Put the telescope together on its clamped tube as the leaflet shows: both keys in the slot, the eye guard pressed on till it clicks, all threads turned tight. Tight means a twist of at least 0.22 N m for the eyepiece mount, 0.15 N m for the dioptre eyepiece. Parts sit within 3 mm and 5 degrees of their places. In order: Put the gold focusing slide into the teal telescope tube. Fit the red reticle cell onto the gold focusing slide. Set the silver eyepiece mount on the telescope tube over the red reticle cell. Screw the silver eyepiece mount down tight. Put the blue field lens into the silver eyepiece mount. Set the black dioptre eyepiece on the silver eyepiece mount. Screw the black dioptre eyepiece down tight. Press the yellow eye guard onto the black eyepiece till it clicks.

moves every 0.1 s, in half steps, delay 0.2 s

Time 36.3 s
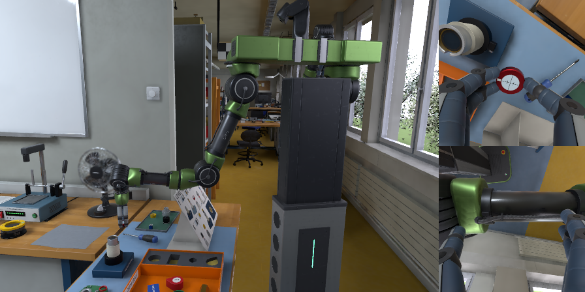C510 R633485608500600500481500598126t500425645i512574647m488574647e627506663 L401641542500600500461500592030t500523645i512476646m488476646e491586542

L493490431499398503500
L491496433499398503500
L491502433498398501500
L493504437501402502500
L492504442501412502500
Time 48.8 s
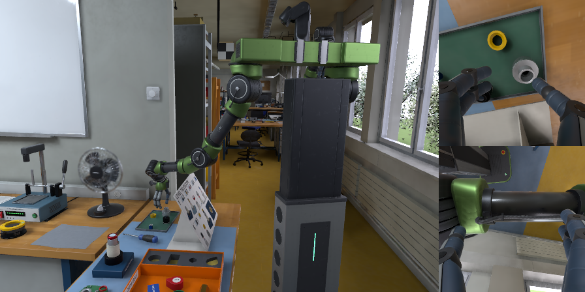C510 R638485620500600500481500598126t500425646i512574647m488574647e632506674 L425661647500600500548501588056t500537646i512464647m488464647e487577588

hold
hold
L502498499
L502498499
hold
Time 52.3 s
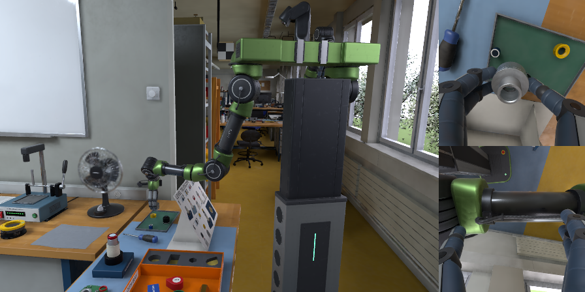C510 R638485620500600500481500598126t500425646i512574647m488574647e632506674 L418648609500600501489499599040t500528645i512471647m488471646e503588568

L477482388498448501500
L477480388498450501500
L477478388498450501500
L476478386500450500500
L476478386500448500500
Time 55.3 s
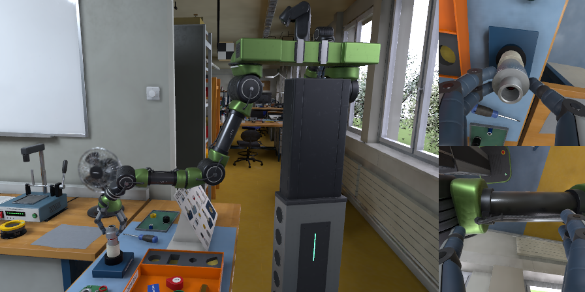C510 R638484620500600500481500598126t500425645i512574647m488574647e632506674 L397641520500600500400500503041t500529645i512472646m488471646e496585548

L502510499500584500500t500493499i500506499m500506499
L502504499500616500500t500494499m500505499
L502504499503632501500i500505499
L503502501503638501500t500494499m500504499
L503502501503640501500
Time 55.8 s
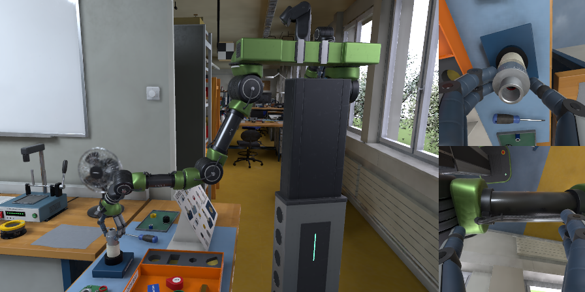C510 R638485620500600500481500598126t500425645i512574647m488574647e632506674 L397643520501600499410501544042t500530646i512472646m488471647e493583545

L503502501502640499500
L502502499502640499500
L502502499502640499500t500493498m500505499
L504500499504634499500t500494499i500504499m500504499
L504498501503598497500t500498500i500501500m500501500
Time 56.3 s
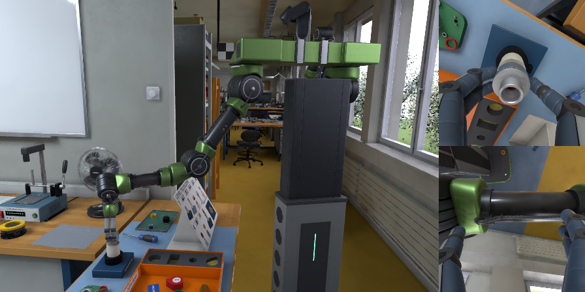C510 R638485620500600500481500598126t500425645i512574647m488574647e632506674 L397644520499600498494501600042t500530645i512472646m488471646e476571536

L504494501503550497500t500501500i500499500m500499500
L502494499501480497500t500502500i500497500m500497500
L502496499500422500500t500503500i500496500m500496500
L504496499500382500500t500503500
L506496500500364500500
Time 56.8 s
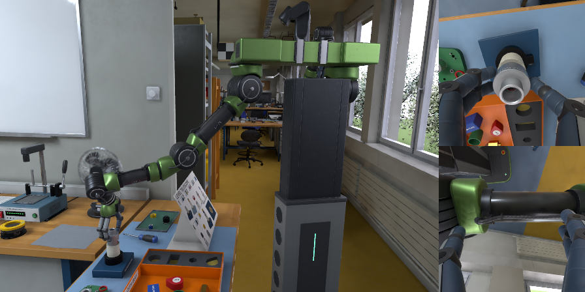C510 R637484620500600500481500598126t500425645i512574647m488574647e632506674 L397643520500600500525500597046t500533646i512470646m488469646e469565535

L504496501503358501500i500498500
L503498501503356501500
L502498499501354502500
L500498500501354502500
L500498500499356504500
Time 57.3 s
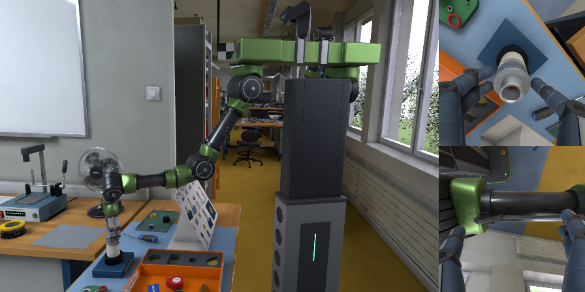C510 R638485620500600500481500598126t500425645i512574647m488574647e632506674 L398643520502600500429501571051t500535646i512467646m488467646e488580541

L500496500499364504500t500496500i500504501m500503501
L500496500499400504500t500495500m500504501
L499496498499450504500t500495500i500505500m500505500
L502498499499520503500t500492499i500506499m500506499
L501498497498580501500t500486496i500511497m500511497
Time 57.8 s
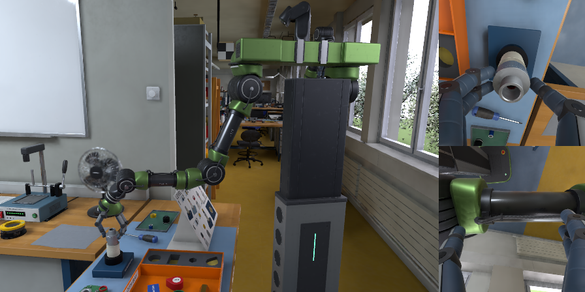C510 R638485620500600500481500598126t500425645i512574647m488574647e632506674 L397643520501600501400501500045t500532646i512469647m488470647e496585547

L501498497500620500500m500509498
L501498497500638500500t500488497
L501496497503644501500t500490498i500508499
L502496499503646501500m500507499
L501496497503646501500
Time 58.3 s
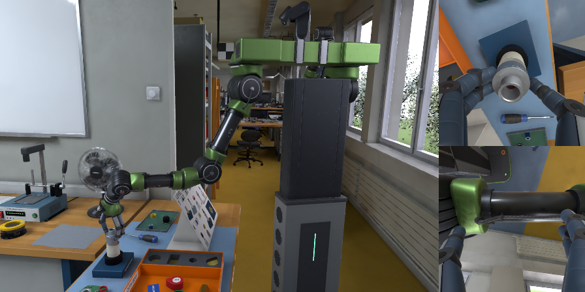C510 R638484620500600500481500598126t500425645i512574647m488574647e632506674 L397643520501600499423502564041t500529645i512471646m488472646e490581543

L501496497503646501500t500491498i500507498
L501496497504646501500m500506498
L502496499504640499500t500494499i500505499m500504499
L502496499504604499500t500497500i500501500m500501500
L500496500504554499500t500501500i500499500m500499500
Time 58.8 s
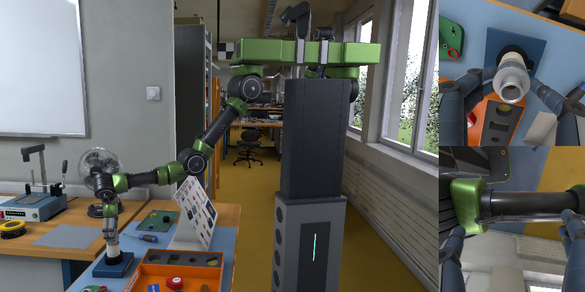C510 R638485620500600500481500598126t500425645i512574647m488574647e632506674 L398643520499600499511501599041t500530645i512472646m488472646e473569536

L500496500502482499500t500501500i500497500m500498500
L502496499500422500500t500503500i500496500m500496500
L504498499500382500500i500496500m500496500
L506498500502364499500t500502500
L504498501503358501500i500498500m500498500
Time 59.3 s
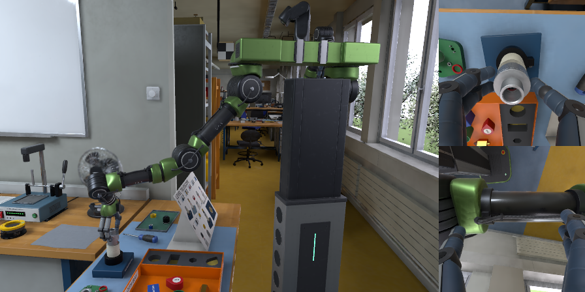C510 R637484620500600500481500598126t500425645i512574647m488574647e632506674 L397643520500600499510501599048t500533645i512468647m488469646e472567535

L503498501503356501500
L502498499501354502500
L502498499501354502500
L500498500501356502500
L500496500499364504500t500496500i500504500m500504500
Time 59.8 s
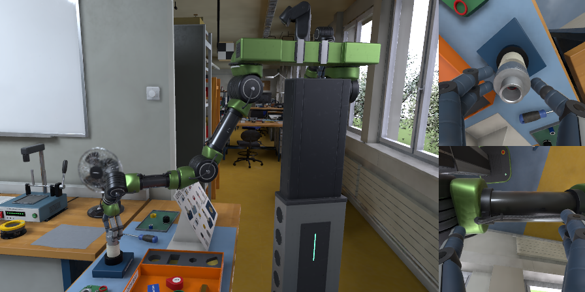C510 R638485620500600500481500598126t500425645i512574647m488574647e632506674 L397643519501600500422501563051t500535645i512466646m488467646e488580541

L500496500499400504500t500495500i500505500m500505500
L500496500499450504500t500495500i500505500
L502498499499520503500i500502500m500502500
L501498497498580501500t500489497i500507498m500507498
L501498497500620500500t500482495i500513497m500513497
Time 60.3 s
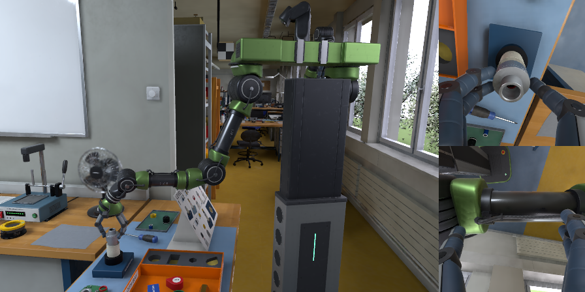C510 R638485620500600500481500598126t500425645i512574647m488574647e632506674 L397643520500600500400500501044t500531646i512470647m488470646e496585548

L501498497500638500500t500483495i500512497m500511497
L501498497503644501500i500512498m500512498
L502496499503646501500t500485496i500511498m500511498
L501496497503646501500t500487497i500510498m500510498
L501496497503646501500m500509498
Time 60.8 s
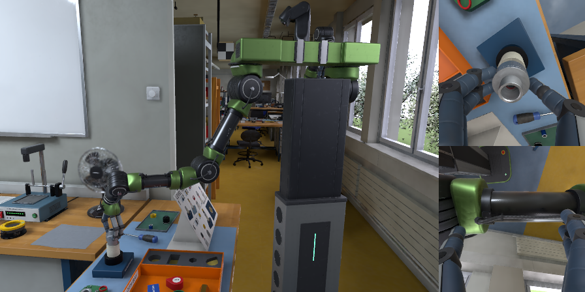C510 R638485620500600500481500598126t500425645i512574647m488574647e632506674 L397643520501600499437502578041t500529645i512471646m488472646e487579541

L501496497504646501500t500488497i500509498
L502496499504640499500t500489497i500508498m500508498
L502496499504602499500t500489498
L502496499504560499500m500507499
hold
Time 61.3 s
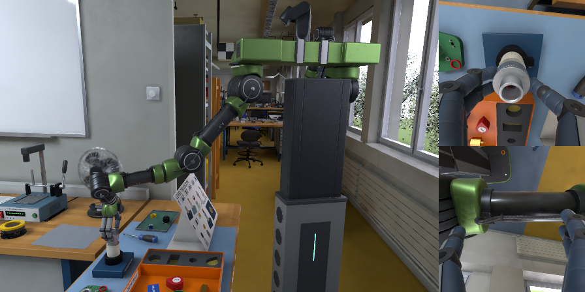C510 R638485620500600500481500598126t500425645i512574647m488574647e632506674 L398643520499600499520501598041t500530645i512472646m488472646e473569536

hold
hold
hold
Lt500495499i500504499m500504499
L502498499500494500500t500501500i500501500m500501500
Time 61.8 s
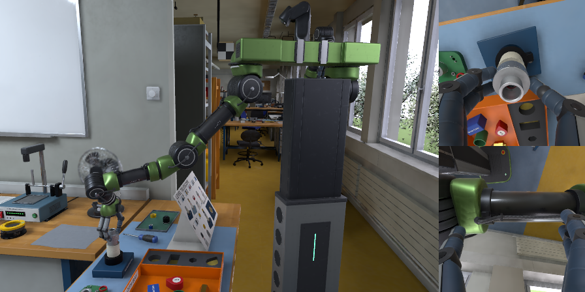C510 R638485620500600500481500598126t500425645i512574647m488574647e632506674 L398643520500600500536500593041t500530645i512471646m488472646e468564534

L499498498500456500500t500502500i500499500m500499500
L499498498500414500500t500503500i500497500m500497500
L502498499500380500500t500503500i500496500m500496500
L504498499500364500500
L504496501501358502500
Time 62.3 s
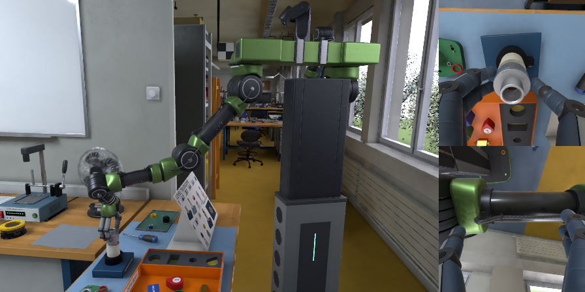C510 R638484620500600500481500598126t500425645i512574647m488574647e632506674 L397643520500600499501501600048t500534645i512469646m488469646e475570536

L504496501503356501500
L504498501501354504500i500499500m500499500
L502498499501354502500
L502498499501356502500m500499500
L500496500499364504500t500496500i500504500m500504500
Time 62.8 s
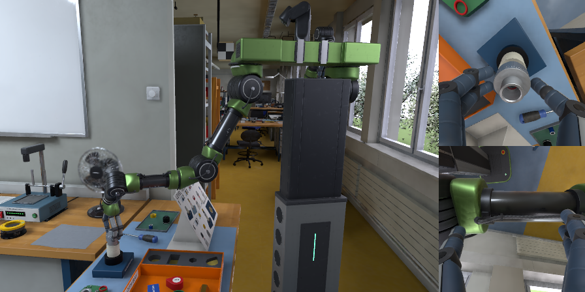C510 R638485620500600500481500598126t500425645i512574647m488574647e632506674 L398643519502600500416502555051t500535645i512467646m488467646e491582543

L500498500499400504500t500495500m500505500
L498498501499450504500i500504500
L502498499499520503500i500501500m500501500
L501498497498580501500t500490497i500507498m500507498
L503498497500620500500t500482495i500513497m500513497
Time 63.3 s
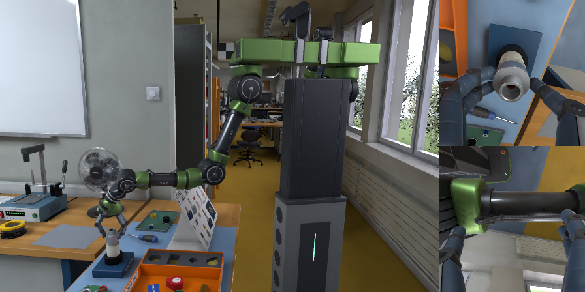C510 R638485620500600500481500598126t500425645i512574647m488574647e632506674 L397643520500600501400500498044t500531645i512470646m488470647e496585548

L501498497500638500500t500482494
L502496499503644501500t500482495i500513497m500513497
L502496499503646501500t500483496i500512498
L504496499503646501500t500485496m500511498
L501496497504646501500i500511498
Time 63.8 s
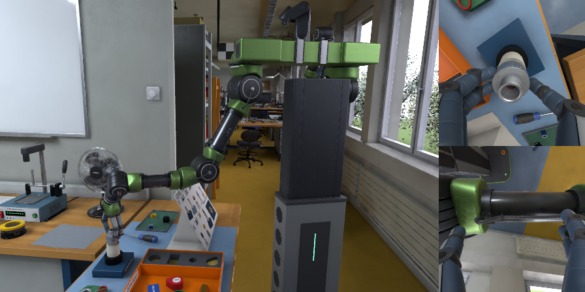C510 R638485620500600500481500598126t500425645i512574647m488574647e632506674 L397643520501600499437502578041t500529645i512471646m488472646e487579541

L501496497504646501500t500486497i500510498m500510498
L502496499504640499500t500490498i500507499m500507499
L502496499504604499500t500496500i500502500m500502500
L502496499504554499500t500501500i500499500m500499500
L502496499502482499500t500502500i500498500m500498500
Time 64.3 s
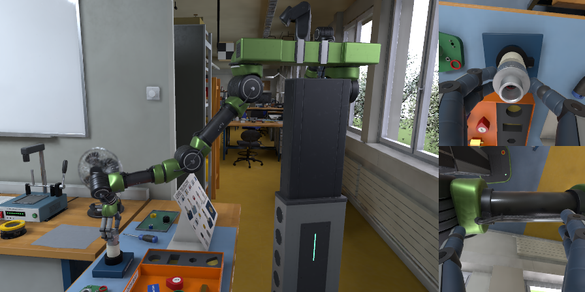C510 R638485620500600500481500598126t500425645i512574647m488574647e632506674 L398643520499600499526501597042t500530645i512471646m488471646e471566535

L502498499500422500500t500502500i500497500m500497500
L504498499500382500500t500502500i500497500m500497500
L504498499502364499500
L504496501503358501500t500501499
L503496501503356501500i500499500m500498500
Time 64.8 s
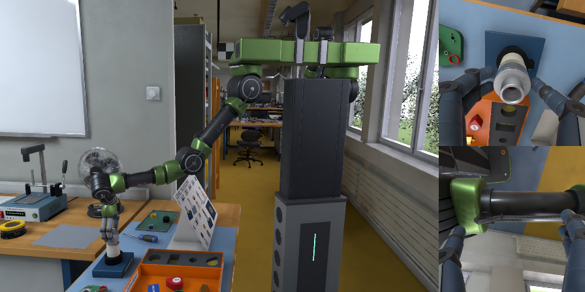C510 R638484620500600500481500598126t500425645i512574647m488574647e632506674 L397643519500600499491501600048t500534645i512468646m488468646e475570536

L502498499501354502500t500501500i500499500
L502498499501354502500i500499500
L502498499501356502500i500499500
L500496500499364504500t500496500i500504500m500504500
L500496500499400504500m500505500
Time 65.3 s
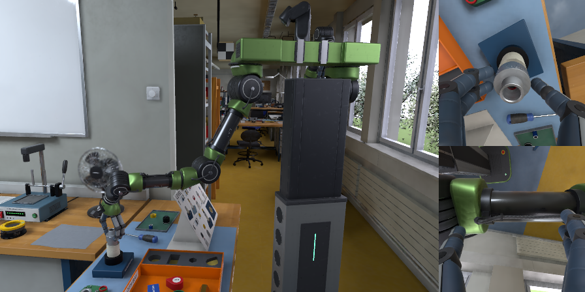C510 R638484620500600500481500598126t500425645i512574647m488574647e632506674 L398643519502600500411502546051t500535645i512467646m488467646e491582543

L500496500499450504500t500496500i500504500
L502498499499520503500m500502500
L501500497498580501500t500488497i500508498m500508498
L501500497500620500500t500479494i500516496m500515496
L502498499500638500500t500478493i500516496m500515496
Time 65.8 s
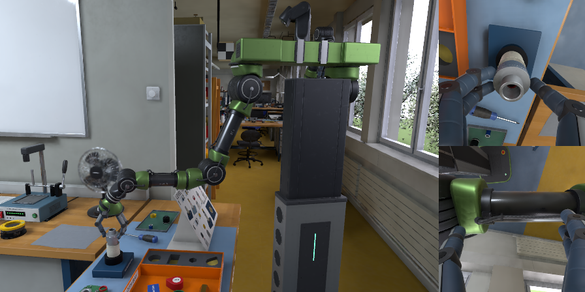C510 R638485620500600500481500598126t500425645i512574647m488574647e632506674 L398643520501600500401501513043t500531645i512471646m488471646e496585547

L502498499503644501500i500516496m500515496
L502498499503646501500t500482495i500514497m500513497
L502496499504646501500t500484496i500513497m500512497
L502496499504646501500t500485497i500512498m500511498
L502496499504646499500t500486497i500511498
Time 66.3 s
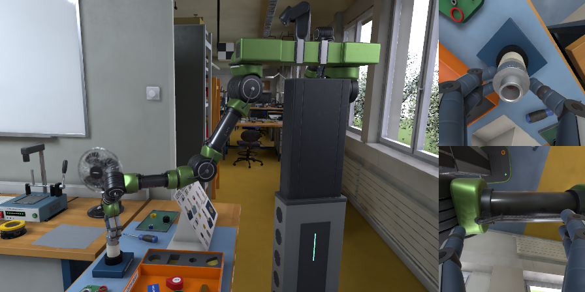C510 R638485620500600500481500598126t500425645i512574647m488574647e632506674 L397643520500600498454502589040t500530644i512472646m488472646e484577539

L504496499504640499500t500489498i500508499m500508499
L502496499504602499500t500496499i500503499m500503499
L502496499502552499500t500500499i500499500m500499500
L502498499502480499500t500502500i500498500m500498500
L502498499500422500500t500502500i500496500m500496500
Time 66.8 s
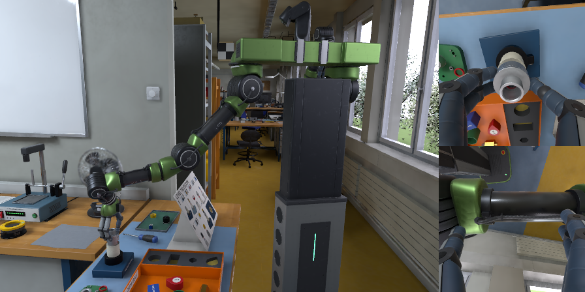C510 R638484620500600500481500598126t500425645i512574647m488574647e632506674 L397643520500600500532500595043t500531645i512471646m488471646e469565535

L504498499500382500500i500497500m500497500
L506498498502364499500t500501500
L504496501503358501500
L504496501503356501500
L503498501501356502500i500498500m500499500
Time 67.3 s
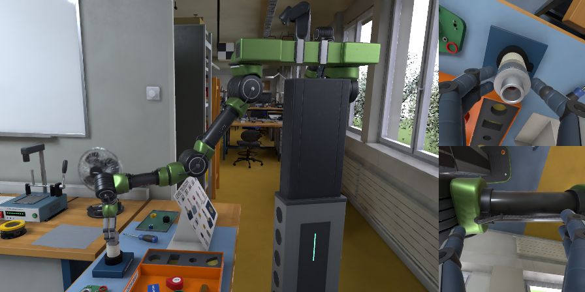C510 R638485620500600500481500598126t500425645i512574647m488574647e633506674 L397643519500600499472501596048t500534645i512468646m488468646e478573537

L502498499501356502500
L500498500501356502500m500499500
L500496500499362504500t500497501i500504501m500504501
L500496500499400504500t500496501
L499496498499450504500i500505500m500504500
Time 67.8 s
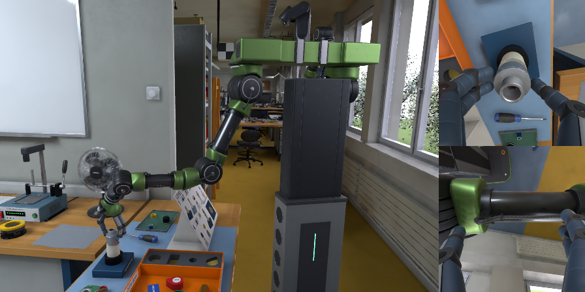C510 R638484620500600500481500598126t500425645i512574647m488574647e632506674 L398643520502600501402502519049t500533645i512467646m488468646e495584546

L501498497499520503500t500493499i500505499m500505499
L501500497500580500500t500488497i500509498m500509498
L501500497500620500500t500487496i500510497m500510497
L502498499500638500500m500509498
L502498499501644502500t500490497i500508498m500508498
